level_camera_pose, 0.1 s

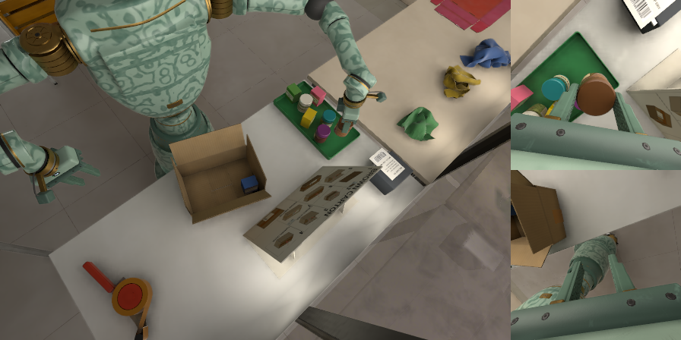R -426 723 277, 23 97 13, -84 26 -47, 40. L 365 838 547, 14 99 -4, -23 -1 -97, 54. Base. Camera 1765, 4 92 39, 100 -5 0
R394681319523597513416526453040 L591709387514599496477499403054 B500500500

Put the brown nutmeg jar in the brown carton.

L581703383514599497482499402052
